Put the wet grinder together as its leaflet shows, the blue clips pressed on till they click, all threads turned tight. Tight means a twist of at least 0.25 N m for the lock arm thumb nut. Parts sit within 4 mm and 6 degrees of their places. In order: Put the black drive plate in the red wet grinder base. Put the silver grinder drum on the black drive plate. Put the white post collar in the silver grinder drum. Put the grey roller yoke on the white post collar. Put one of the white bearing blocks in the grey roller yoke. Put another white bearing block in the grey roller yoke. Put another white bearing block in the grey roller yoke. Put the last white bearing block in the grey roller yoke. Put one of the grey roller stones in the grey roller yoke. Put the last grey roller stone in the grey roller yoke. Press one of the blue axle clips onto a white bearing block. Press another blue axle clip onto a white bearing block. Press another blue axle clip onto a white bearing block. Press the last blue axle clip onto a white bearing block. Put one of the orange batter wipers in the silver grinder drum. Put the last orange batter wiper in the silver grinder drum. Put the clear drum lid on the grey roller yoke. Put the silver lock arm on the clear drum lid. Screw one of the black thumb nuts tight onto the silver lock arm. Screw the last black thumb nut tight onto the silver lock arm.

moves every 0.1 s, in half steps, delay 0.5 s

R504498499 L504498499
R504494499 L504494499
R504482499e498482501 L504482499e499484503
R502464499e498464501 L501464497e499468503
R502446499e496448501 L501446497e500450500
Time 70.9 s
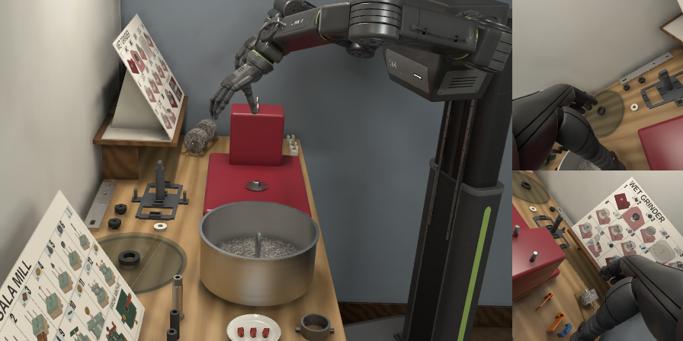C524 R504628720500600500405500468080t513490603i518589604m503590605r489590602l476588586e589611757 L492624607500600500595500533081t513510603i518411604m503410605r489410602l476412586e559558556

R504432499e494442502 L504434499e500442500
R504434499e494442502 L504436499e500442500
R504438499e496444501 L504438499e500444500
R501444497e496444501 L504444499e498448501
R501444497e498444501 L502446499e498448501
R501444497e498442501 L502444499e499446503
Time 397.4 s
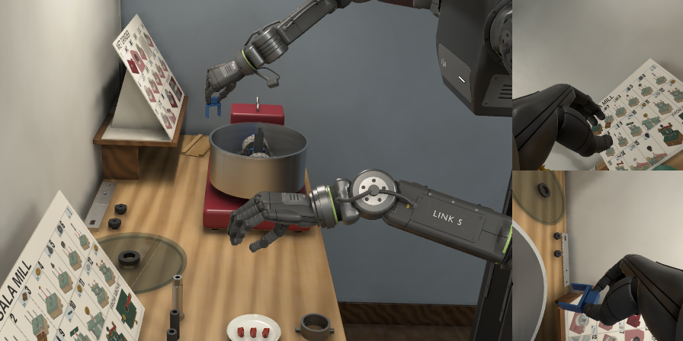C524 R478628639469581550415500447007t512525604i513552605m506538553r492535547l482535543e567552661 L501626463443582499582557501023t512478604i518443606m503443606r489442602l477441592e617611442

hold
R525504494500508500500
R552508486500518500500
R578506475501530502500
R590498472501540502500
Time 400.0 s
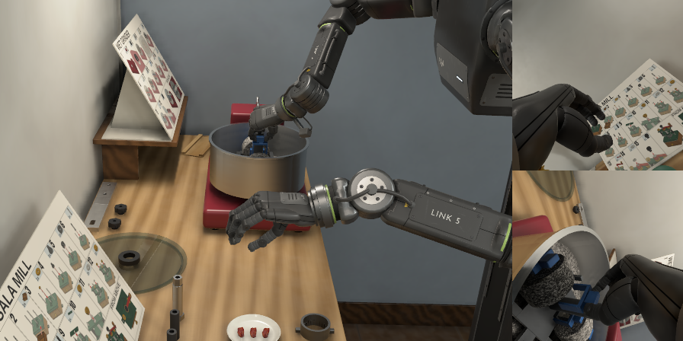C524 R509648629494580560400499492007t513525604i513552605m506538553r491536547l482535543e563566657 L501626463443582499582557501023t512478604i518443606m503443606r489442602l477441592e617611442

R505512503497498505500
R505514503497498505500
R504514501498498507500
R506514500498500507500
R506514500498500507500
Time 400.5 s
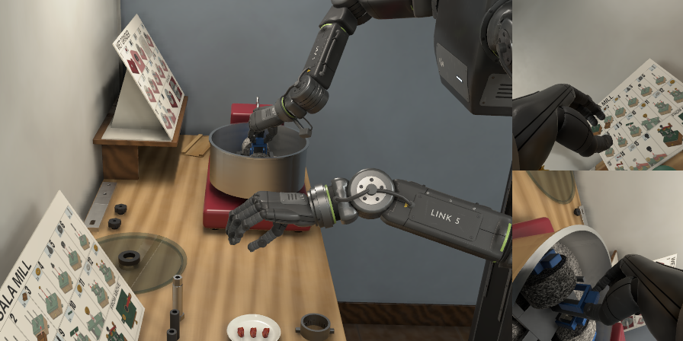C524 R508650629492582557401498489007t513525604i513552605m506538553r491536547l482535543e565566658 L501626463443582499582557501023t512478604i518443606m503443606r489442602l477441592e617611442

R506512500498500507500
R506514500500500506500
R506512500500500506500
R506512498500500506500
R506512498500500506500
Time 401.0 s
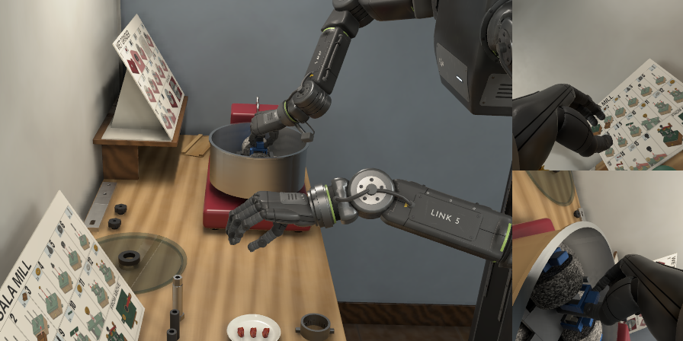C524 R509653630489582555401494489007t513525604i513552605m506538553r491536547l482535543e565568658 L501626463443582499582557501023t512478604i518443606m503443606r489442602l477441592e617611442

R502510499e504514499
R500506500
R497504499499500498500
R496504499500500492500
R494506500502500487500
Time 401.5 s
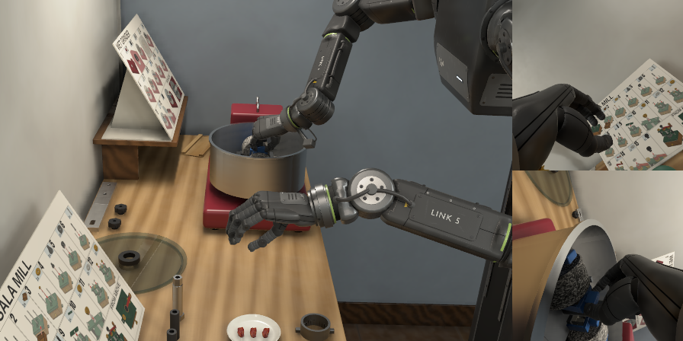C524 R510656630485582555401490489007t513525604i513552605m506538553r491536547l482535543e565570657 L501626463443582499582557501023t512478604i518443606m503443606r489442602l477441592e617611442

R494508500501500483500
R496506499502500487500
hold
hold
R502500499499500498500
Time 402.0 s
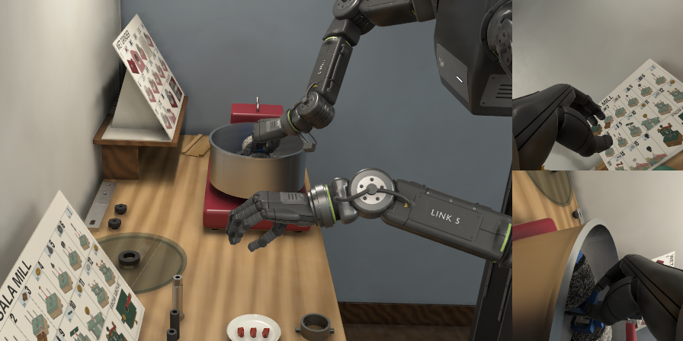C524 R509658630487582555401492489007t512525604i513552605m506538553r491536547l482535543e565571657 L501626463443582499582558501023t512478604i518443606m503443606r489442602l477441592e617611442

Rt503514495
hold
hold
R503502501
R503506501
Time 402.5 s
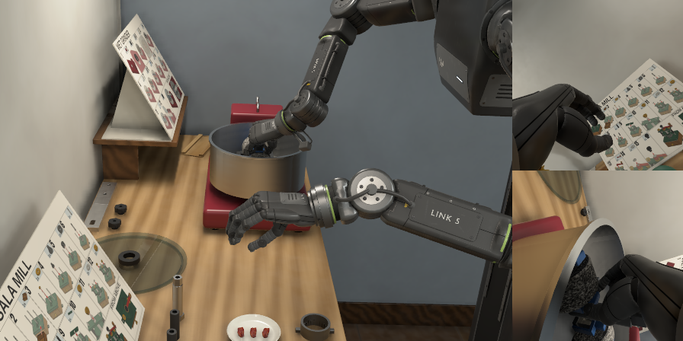C524 R508659630492582556401498489007t512525604i513552605m506538553r491536547l482535543e564571656 L501626463442582499582558501023t512478604i518443606m503443606r489442602l477441592e617611442

R503510501
R503516501
R503520501
R503524501
R501500502500500500500t502512497i502485495
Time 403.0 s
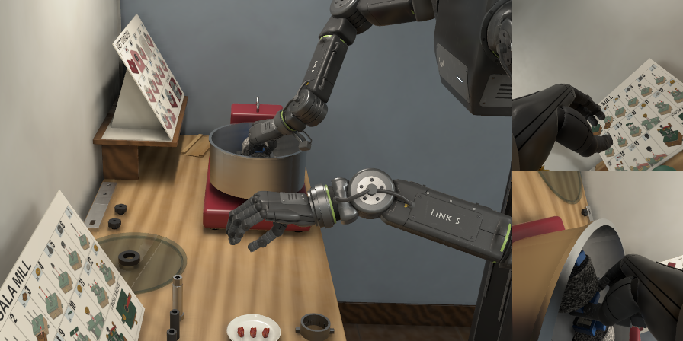C524 R508659630492583556401498489007t513525604i513553605m506538553r491536547l482535543e564571656 L501626463443582499582557501023t512478604i518443606m503443606r489442602l477441592e617611442

hold
hold
hold
hold
hold
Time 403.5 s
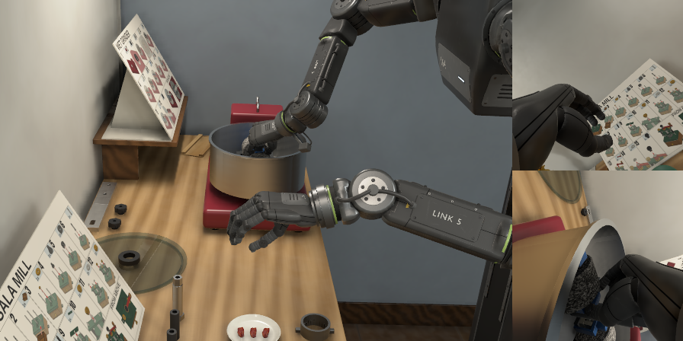C524 R508659629492582556401497489007t511525603i513553605m506538553r491536547l482535543e563572656 L502626463442582499582558501023t512478604i518443606m503443606r489442602l477441592e617611442

R504500501
R504498501
R503494501t502514495i502487495
R503492501
hold
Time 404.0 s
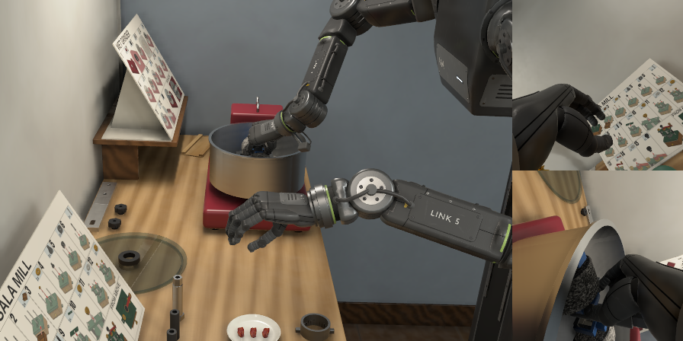C524 R508659629492582556401498489007t512524604i513552605m506538553r491536547l482535543e564572656 L501626463443582499582557501023t512478604i518443606m503443606r489442602l477441592e617611442

hold
R502494499500500500500
hold
hold
R502496499t500511497i502490497
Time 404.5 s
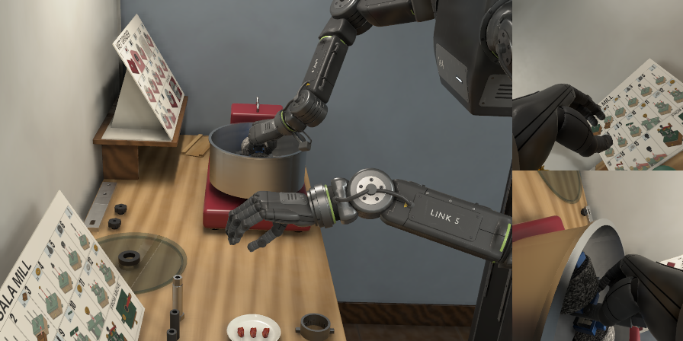C524 R508659630492583556401498489007t513525604i513552605m506538553r491536547l482535543e564571656 L501626463443582499582557501023t512478604i518443606m503443606r489442602l477441592e617611442

R504498499t500504499i501497499
Rt500499500i500501500
R504498499t500499500
Rt500498500i500501500
Rt500497500i500502500
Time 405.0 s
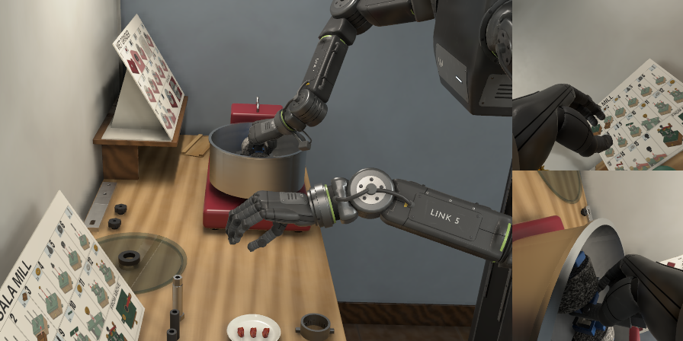C524 R508659630492583556401498489007t513524604i513552605m506538553r491536547l482535543e564571656 L501626463443582499582557501023t512478604i518443606m503443606r489442602l477441592e617611442

Rt500496500i500503500
Rt500498500
Ri500503500m500499504r500498502l500499503
Rm500500505r501497503
Rt499499501m499500506r500500504l501498505e516516505
Rm499500505r500500503l500500503e537536511
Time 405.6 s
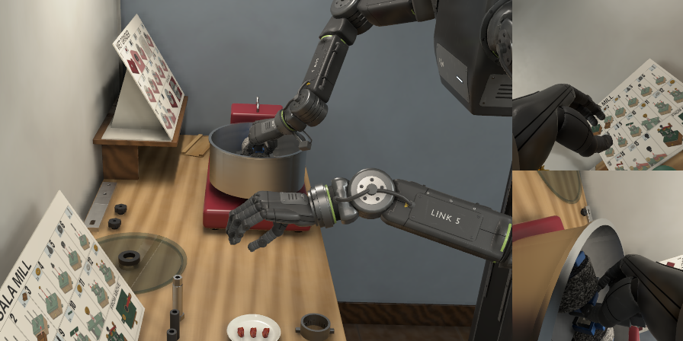C524 R508659630492583556401498489013t513521604i513556605m506538553r491536547l482535543e564571656 L501626463443582499582557501023t512478604i518443606m503443606r489442602l477441592e617611442

Ri499501500m500500504r500500502l500500503e552550513
R502498499m500500502r500500502e555554510
Rm500500502r500500502e556556505
Rl501500501e555556502
Rr500500502e556556497
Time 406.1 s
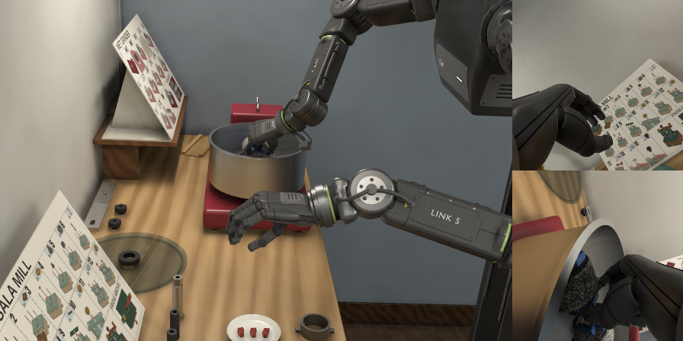C524 R508659629492583556401498489016t513519604i513559605m505537558r492534551l482533547e566573657 L501626463443582499582557501023t512478604i518443606m503443606r489442602l477441592e617611442

Re556556493
Rl500499501e557560488
Rr500500501e559564481
Re563568474
R501498502e564572463
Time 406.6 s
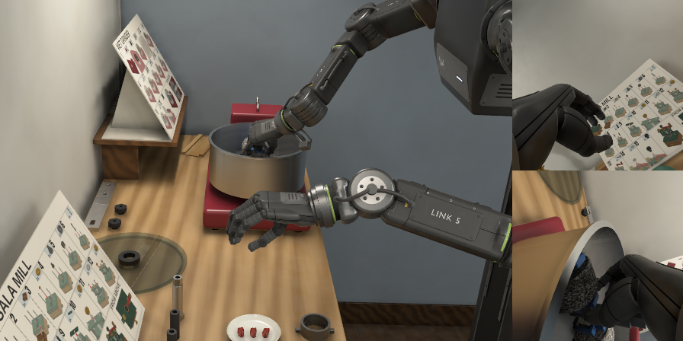C524 R508659629493583556401499489016t513519605i512560605m505537562r491534554l482534549e578585658 L501626463443582499582557501023t512478604i518443606m503443606r489442602l477441592e617611442

R501498502501500502500e567576452
Re567580441
Re567582427
Re564584411
Re558582396
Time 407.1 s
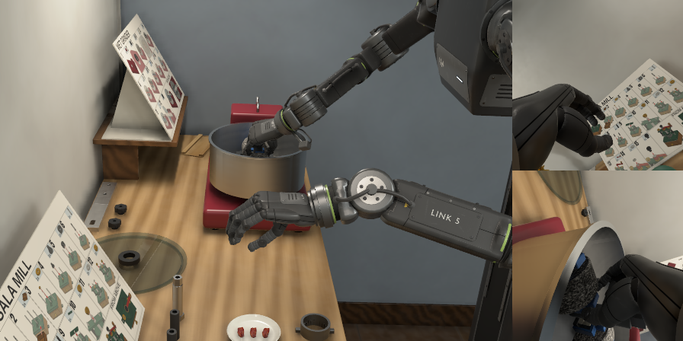C524 R508659629492583555401499489016t513519605i512560605m505537562r492534555l482533550e590598654 L501626463443582499582557501023t512478604i518443606m503443606r489442602l477441592e617611442

Re549574388
Re533552412
hold
R500498500
hold
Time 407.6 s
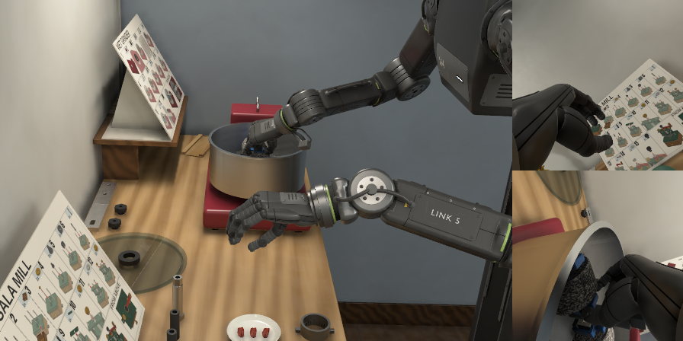C524 R508659629492583555401498488016t512519605i512560605m505537562r492534555l482533550e603614639 L501626463443582499582557501023t512478604i518443606m503443606r489442602l477441592e617611442

hold
hold
R502482499
R502466499
R503454501
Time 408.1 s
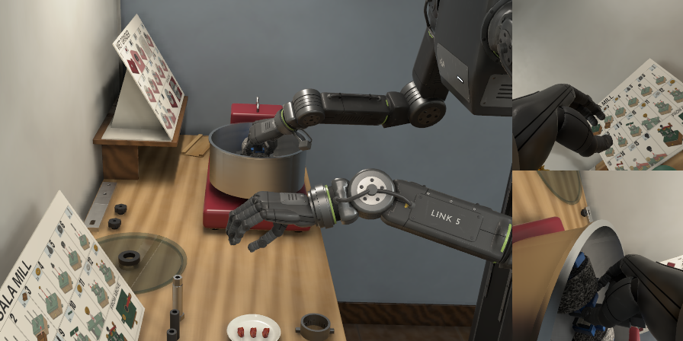C524 R508659630492583556401498489016t512519605i512560605m505537562r492534555l482533550e607621628 L501626463443582499582557501023t512478604i518443606m503443606r489442602l477441592e617611442

R502452499
R502458499
R502468499
hold
R503490501
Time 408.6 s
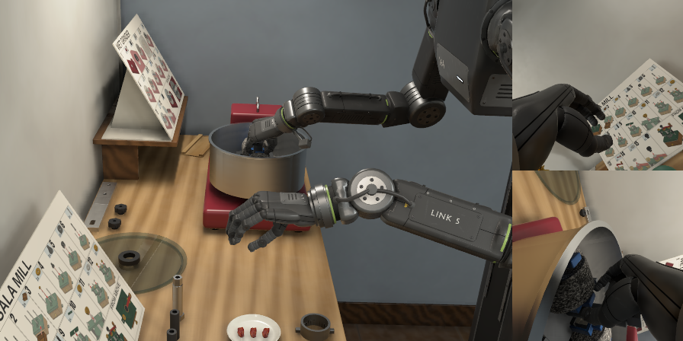C524 R508656630492583556401498489016t512519605i512560605m505537562r492534555l482533550e607620629 L501626463443582499582557501023t512478604i518443606m503443606r489442602l477441592e617611442

hold
hold
hold
hold
hold
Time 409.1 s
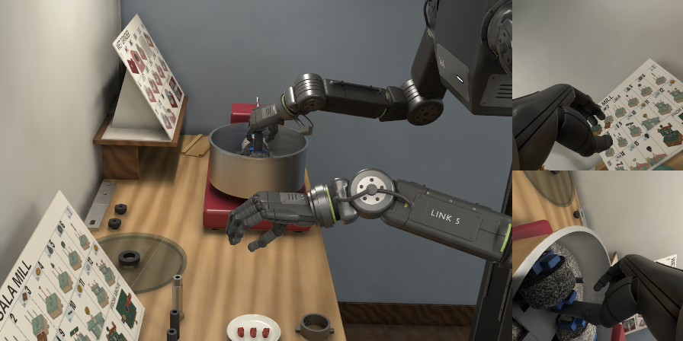C524 R508649629492583556401498489016t512519605i512560605m505537562r492534555l482533550e606620630 L501626463443582499582557501023t512478604i518443606m503443606r489442602l477441592e617611442

hold
R501500502
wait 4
Rt500497500i501504501m500500504
Rt500488501i500514501m499503518
Rt500478500i505523500m498521536
Rt500475498i504522498m499541538
Rt500481497i506515497m500549524
Ri504508498m502530508
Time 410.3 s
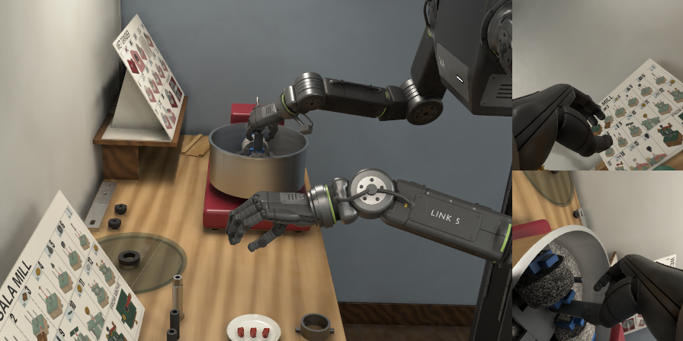C524 R508649630492583556401498489017t512519605i512561606m505536563r492534555l482533550e606620631 L501626463443582499582557501023t512478604i518443606m503443606r489442602l477441592e617611442

Rm502517500
hold
R503498501t500505501i500496501m500499499
R504486501500500506500t500513502i500488502m500490500
R504470501500500515500t500517501i500485501m500488500
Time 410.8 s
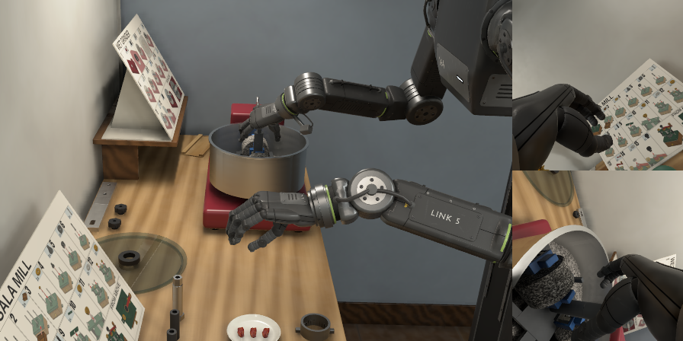C524 R508649630492583556401498489080t512490603i519589604m505584606r492534555l482533550e606620631 L501626463443582499582557501023t512478604i518443606m503443606r489442602l477441592e617611442

R506448500500500527500t500514500i500487500m500487500
R506430500499500536500t500511500i500490500m500488500
R506418500499500542500t500512500i500489500m500488500
R506416500499500544500t500515500i500488500m500488500
R506422500501500542500t500513500i500488500m500488500
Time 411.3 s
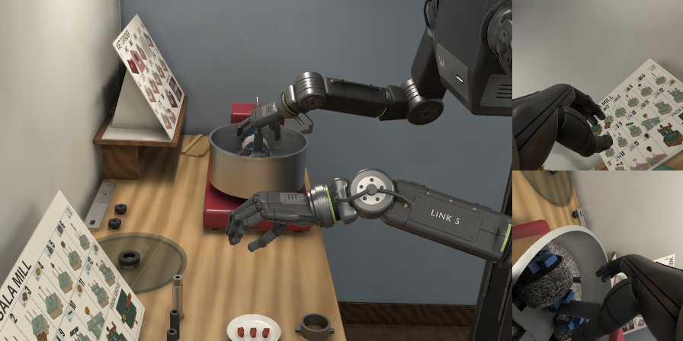C524 R508647630490582556401495489066t512500605i520579606m505579605r492534555l482533550e607619631 L501626463443582499582557501023t512478604i518443606m503443606r489442602l477441592e617611442

R507432502499500536500t500501500i500499500m500499500
R504448501500500527500t501505499i500497499m500497499r500500499l501500499
R504464501500500521500t500502500i500496500m500496500r500499500l501500500
R503478501i500497500m500497500
Rt501507498i500495499m500496499r500500499l500501499
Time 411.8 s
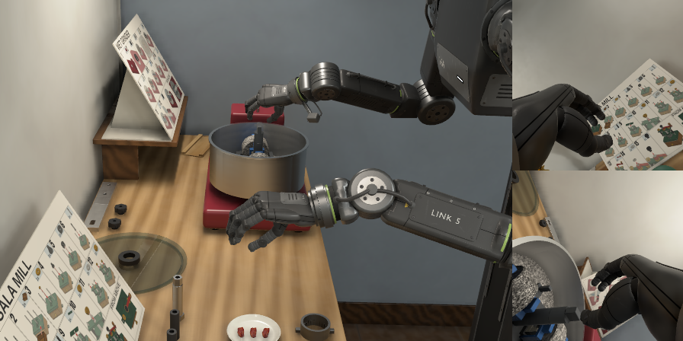C524 R508631630468577555406468489028t512520604i520561605m505561605r492534555l482533550e615619630 L501626463442582499582558501023t512478604i518443606m503443606r489442602l477441592e617611442

Rt500501500i500497500m500498500r500501500l500501500
Rt500503500i500498500m500498500
Rt499496501i500501501m500501501r500500501l500500501
Rt500501500i500499500m500499500
Rt500498500i501500500 B501499500
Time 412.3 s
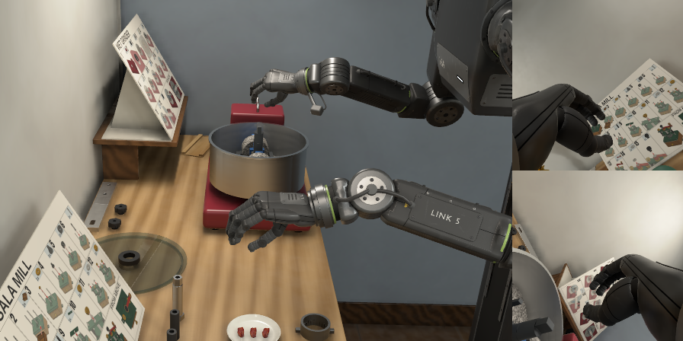C524 R508624630457572555411456489017t513526604i520555605m505556604r492534555l482533549e618619629 L501626463443582499582557501023t512478604i518443606m503443606r489442602l477441592e617611442

Ri500499500m500499500 B503493500
B507484500
B511474501
R499504511498500501500 B515465501
B518457501
B521450501
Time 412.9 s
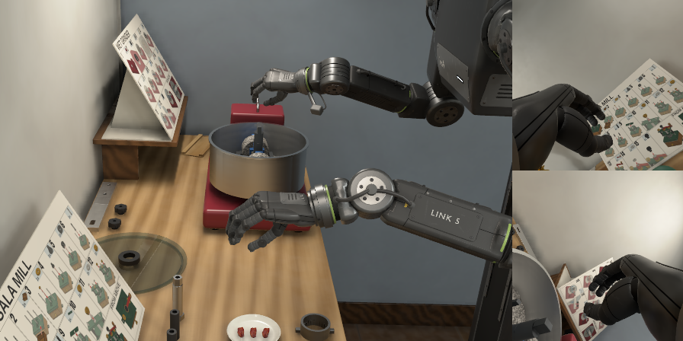C524 R508623630457571555411455489017t513525604i520554605m505554605r492534556l482533550e618619630 L501626464442582499582558502023t512478604i518443606m503443606r489442602l477441592e616611443

B523445501
B525441501
B527438501
B528436501
B527436501
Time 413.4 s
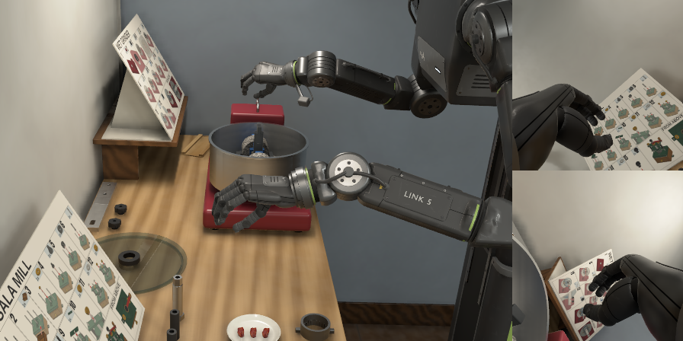C524 R499624650457572555411455488017t513524604i520554605m505554605r492534556l482533550e609619649 L492626483442582499582558502023t512478604i518443606m503443606r489442602l477441592e608611463

B526438501
B525441501
B523446501
B520452501
B518459501
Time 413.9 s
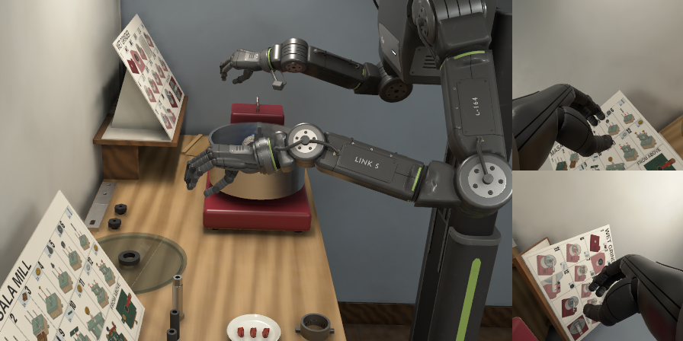C524 R484624682457572555411455488017t513524604i520554605m505554605r492534556l482533550e594619681 L477626515443582498582557502023t512478604i518443606m503443606r489442602l477441592e594611495

B514467501
B510476501
B506486500
hold
hold
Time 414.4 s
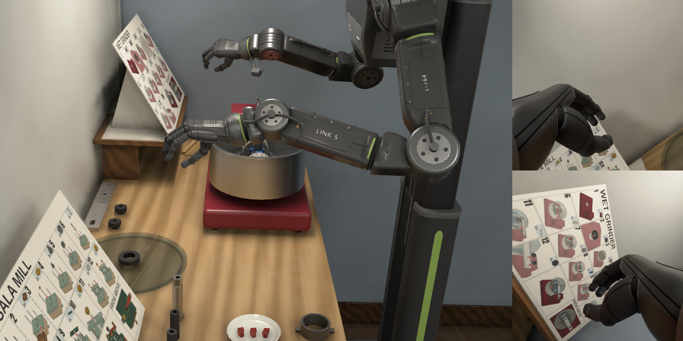C524 R471624709456572554411455488017t513524604i520554605m505554605r492534556l482533550e581619708 L465626543443582498582557502023t512478604i518443606m503443606r489442602l477441592e582611522

R529500499501496504500 B500500500
R557508507500492508500
R594516519500486515500
R620520523502484520500
R639520523503482522500
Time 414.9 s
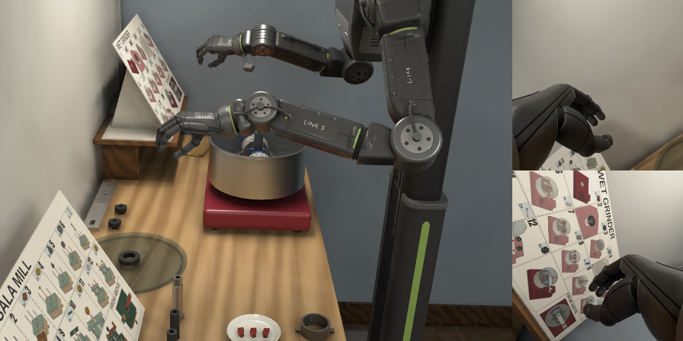C524 R468624715456572554411455488017t513524604i520554605m505554605r492534556l482533550e578620715 L463626549443582498582558502023t512478604i518443606m503443606r489442602l477441592e579611529

R645520520505480522500
R633520515505476517500
R615518512507470510500
R583516512511464501500
R557512509512458492500
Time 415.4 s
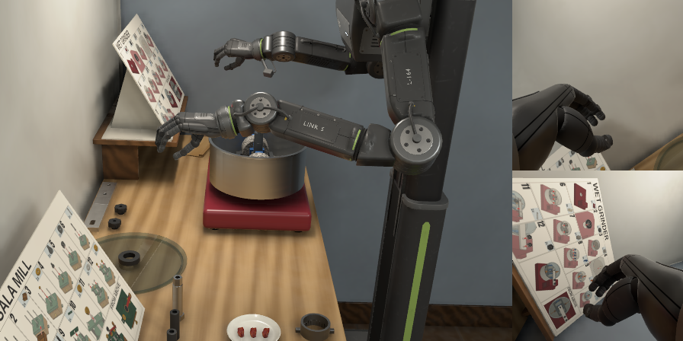C524 R489627719443565550419445479017t513524604i520554605m505554605r492534556l482533550e603612712 L463626549442582498582558502023t512478604i518443606m503443606r489442602l477441592e578611529

R540510508513456488500
R533508506514454485500
R531506505516454484500e505434576
R530504503516454484500e502452552
R530504501516454484500e499472530
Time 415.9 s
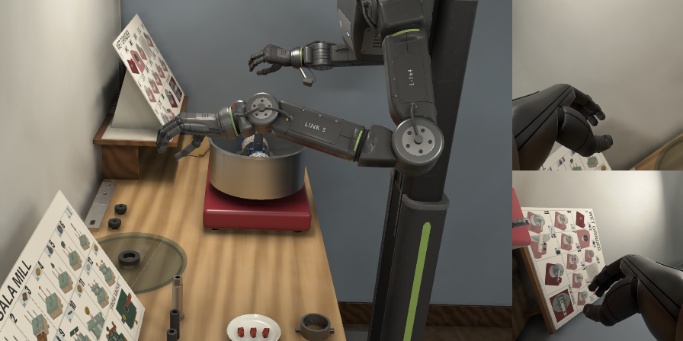C524 R508629720430560538429445457017t513524604i520554605m505554605r492534556l482533550e625597703 L463626548442582498582558502023t512478604i518443606m503443606r489442602l477441592e578611529

R530508501515456483500e497486518
R528510502515456481500e492490521
R524510503515456481500e486492528
R520510504514454483500e480494536
R516510505514454483500e475488546
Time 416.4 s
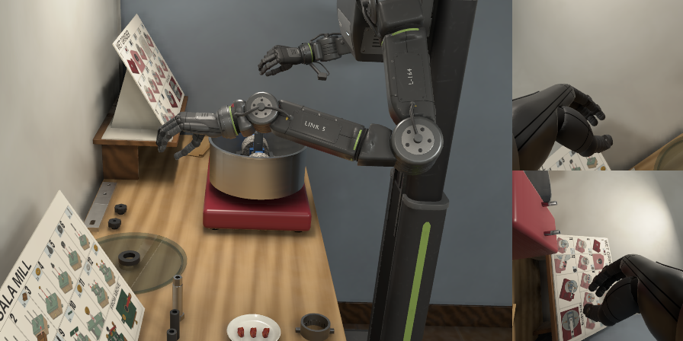C524 R513630720427564523441457432017t513524604i520554605m505554605r492534556l482533550e626585717 L463626549442582498582558502023t512478604i518443606m503443606r489442602l477441592e578611529

R514512506514456483500e471484553
R510516505514456483500e462482560
R499536509512460479500e446488569
R485556511509462474500
R464580513507466470500
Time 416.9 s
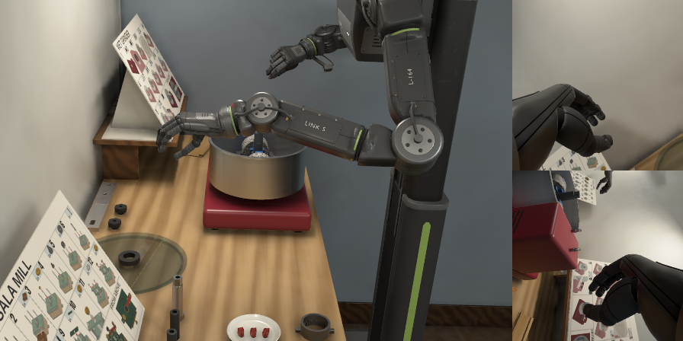C524 R518633720430571507461471412017t513524604i520554605m505554605r492534556l482533550e623583722 L463626549442582498582558502023t512478604i518443606m503443606r489442602l477441592e578611529

R447594517508464466500
R435604520508464466500
R430606524510464463500
R431604526510466465500e332536538
R435598527511466467500e341552508
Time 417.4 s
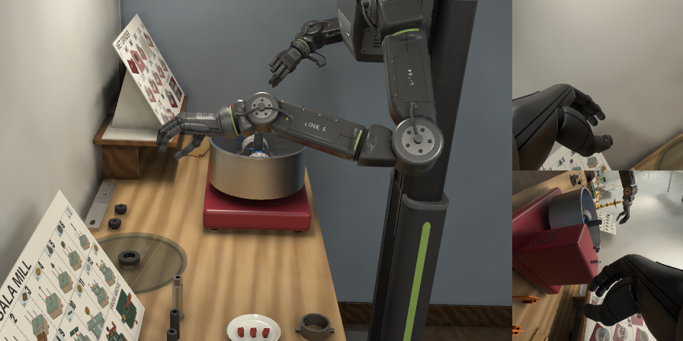C524 R518642722442581494485482403017t513524604i520554605m505554605r492534556l482533550e611582737 L463626549442582498582558502023t512478604i518443606m503443606r489442602l477441592e578611529

R443586524509470470500e361560483
R449572518509474474500e376554472
R461554510509480481500e402538474
R472536505507486487500e427522481
R484520503504492492500
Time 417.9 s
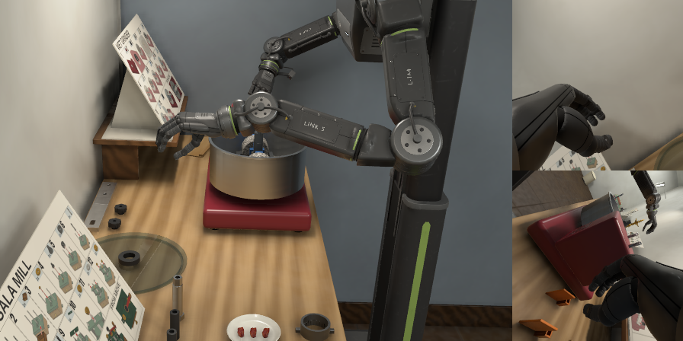C524 R504665726466593486506487401017t513524604i520554605m505554605r492534556l482533550e578589748 L462626549443582498582557502023t512478604i518443606m503443606r489442602l477441592e578611529

hold
hold
hold
hold
hold
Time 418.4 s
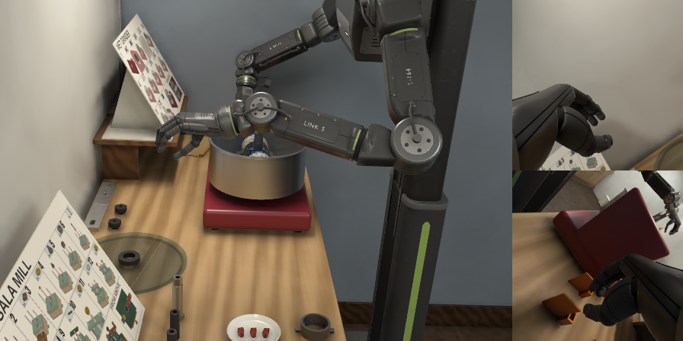C524 R497676728481597486519490402017t513524604i520554605m505554605r492534556l482533550e559596744 L462626549443582498582557502023t512478604i518443606m503443606r489442602l477441592e579611529

hold
R501516497
R501534497t500502500i500497500m500498500e482512489
R501550497i500498500m500499500e473520481
R501552497t501507499i500496499m500497499r500500498l500500499
R501544497t500503500i500495500m500496500r500499500l500499500
R504532499t500503500i500495500m500496500r500500501
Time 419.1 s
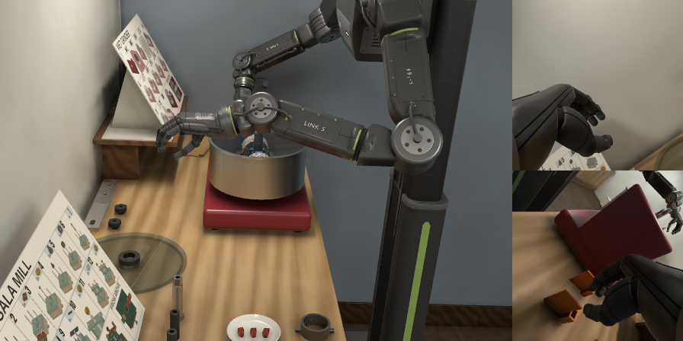C524 R496677728481597486519490402017t513524604i520554605m505554605r492534556l482533550e557597743 L462626549443582498582557502023t512478604i518443606m503443606r489442602l477441592e579611529

R504518499t499502501i500496500m500496501r500500501
R502508499i500494500m500496501
Rt500503500m500495500
Rt500505500i500496500m500494500
Rt500502499m500498499
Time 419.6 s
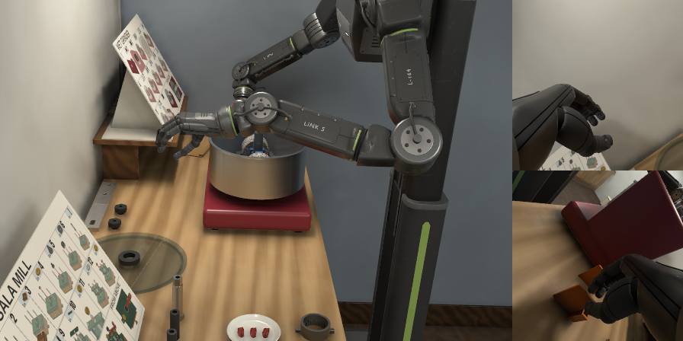C524 R496687728481597486519490402008t513529604i520548606m505550605r492533555l482532550e552601739 L462626549443582498582557502023t512478604i518443606m503443606r489442602l477441592e578611529

Rt501508497i499495498m499497498r500500499l501501499
Rt502515494i498492497m499494496r500500497l501500498
Rt502519492i497491496m499492495
R499488496t502518493l501500498
R496466493i497491496r500500498l501500498
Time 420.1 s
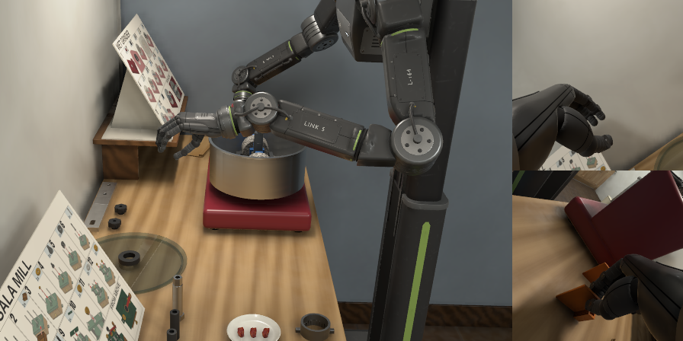C524 R496688728481597486519490402001t512531605i520544606m506545606r492534556l482532550e552602738 L462626549443582498582557502023t512478604i518443606m503443606r489442602l477441592e578611529

R482444476500502500500r500500498
R464432453r500500498l500500498
R447426431500504500500
R434424418498504501500r500500498l500500498
R428422411498506501500
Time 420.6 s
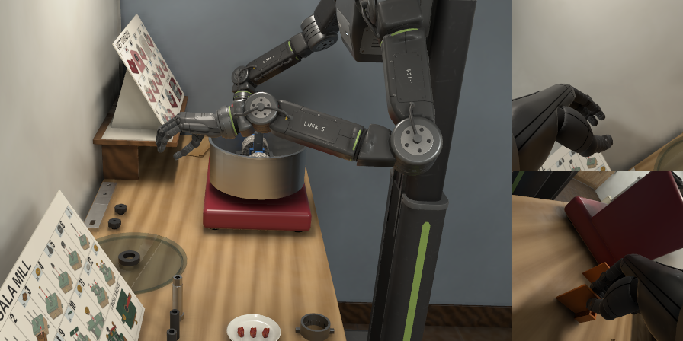C524 R496687728481597486519490402000t512532604i519543606m505544605r492533553l483533548e553601739 L462626549443582498582557502023t512478604i518443606m503443606r489442602l477441592e578611529

R426422410498506501500
R428422410m500493497r500501498l500501499
R428422410498504501500
R428422410499506503500
R428422410
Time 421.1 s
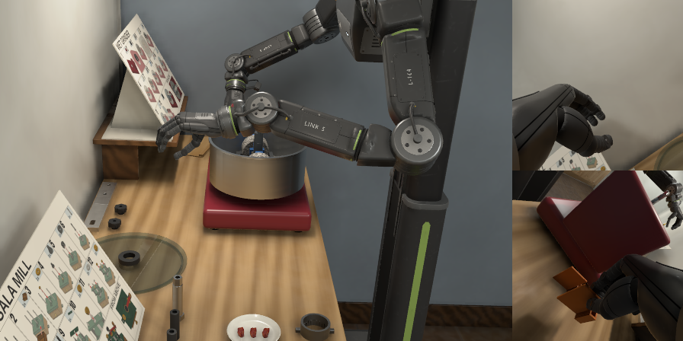C524 R487673717481597487517490402000t512532604i519543606m505544605r492533550l482533545e551597742 L462626549443582498582557502023t512478604i518443606m503443606r489442602l477441592e578611529

R428422410501506502500
R428420410
R433422406500506500500m499492496r499501499l500501499
R445422400498506501500e439506454
R470428390
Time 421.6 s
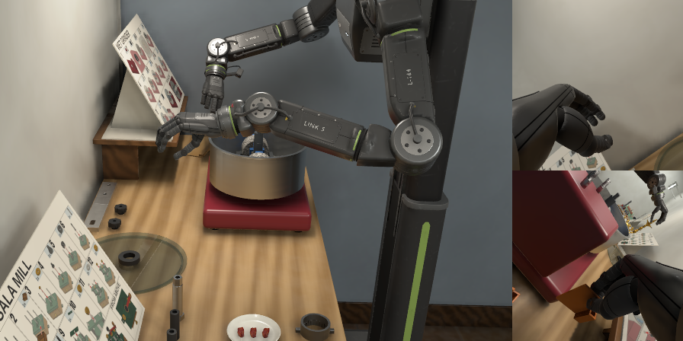C524 R470656697481597488513490401000t512532604i519543606m505545605r492534548l482534544e542597739 L462626549443582498582557502023t512478604i518443606m503443606r489442602l477441592e579611529

R501436384499504504500
R532450383500502506500
R563464386498502507500
R582474393498500507500
R594482397498500507500
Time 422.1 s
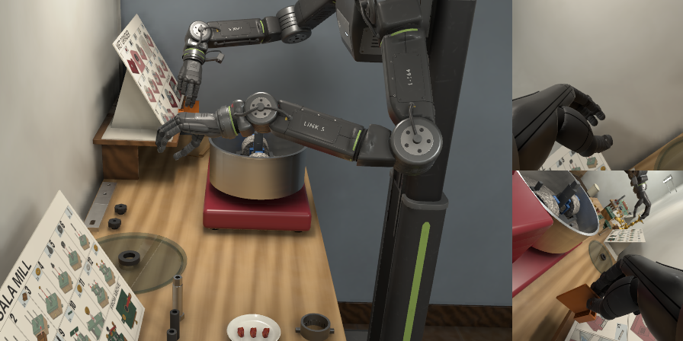C524 R457642679481597489510490401000t512532604i519543606m505545605r491535547l482535543e529597731 L462626549443582498582557502023t512478604i518443606m503443606r489442602l477441592e579611529

R599484400498500507500
R601488401497500505500
R604488404497500505500
R607490408
R611492413498502501500
